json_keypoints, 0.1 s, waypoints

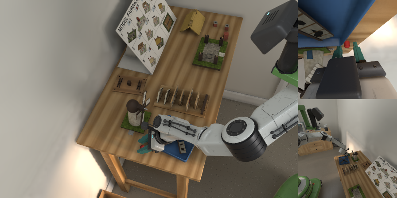R 785 428 843, 52 43 -73, -64 77 0, 36. Camera 346 726 1983, 42 -36 -83, -74 -67 -8
{"arm": {"points": [722.4, 375.9, 930.6, 803.3, 406.1, 842.6, 767.3, 449.6, 842.6]}}

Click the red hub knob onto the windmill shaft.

{"arm": {"points": [722.3, 375.6, 931.3, 791.7, 419.6, 843.3, 778.7, 435.4, 843.3]}}
